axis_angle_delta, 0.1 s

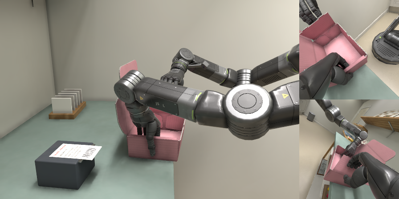R 539 -182 913, 9 38 -92, 22 90 39, 31, tips 16 28 122, 20 72 125, 4 75 124, -13 81 122, -28 82 109. L 579 61 825, -11 27 -96, 17 95 25, 4, tips 14 -39 123, 16 -58 124, 4 -58 124, -13 -56 122, -28 -57 109. Base. Camera 477 785 1200, 15 -95 -28, -99 -15 -1

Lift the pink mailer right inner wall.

right position: 1.5 2.1 -1.1; rotation: -0.39 0.08 0.92 8.7; gripper: 5.1; thumb: 0.0 -1.4 0.2; index: 0.0 0.8 0.1; middle: 0.0 0.5 0.1; ring: 0.0 0.0 0.0
left position: 0.0 0.0 -0.1; rotation: 0.91 -0.19 0.37 0.4; gripper: 0.1; thumb: 0.3 -3.7 -2.2; index: 0.3 2.1 -0.9; middle: 0.1 0.8 -0.3; ring: 0.1 0.4 -0.1; little: 0.0 0.0 0.0
base: 0.0 0.0 0.0
